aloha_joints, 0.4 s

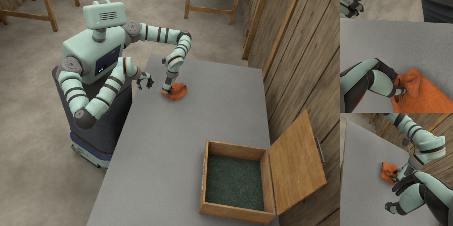R joints 89 53 -42 131 111 -95 59, 415 -26 141, 0 0 -100, 42 91 0, 27, tips 12 20 104, 17 59 105, 4 59 105. L joints 87 56 -56 112 124 -106 21, 476 118 44, -2 42 -91, -5 91 42, 5, tips 12 -27 106, 19 -43 106, 4 -45 105. Torso joints 120. Base. Camera 1043 -808 1049, -34 58 -74, 83 56 5
[1.514, 0.975, -0.981, 1.962, 2.158, -1.846, 0.365, 0.06, 0.012, -0.027, 0.106, 0.019, -0.043, 0.106, 0.004, -0.045, 0.105, 1.545, 0.931, -0.732, 2.284, 1.934, -1.651, 1.023, 0.33, 0.012, 0.020, 0.104, 0.017, 0.059, 0.105, 0.004, 0.059, 0.105, 0.120, 0.000, 0.000, 0.000]

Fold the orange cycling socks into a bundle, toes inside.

[1.518, 0.970, -0.982, 1.955, 2.158, -1.847, 0.365, 0.49, 0.012, -0.004, 0.106, 0.019, -0.073, 0.108, 0.003, -0.074, 0.108, 1.547, 0.930, -0.734, 2.288, 1.932, -1.651, 1.029, 0.63, 0.012, 0.005, 0.104, 0.017, 0.074, 0.105, 0.004, 0.074, 0.105, 0.120, 0.000, 0.000, 0.000]
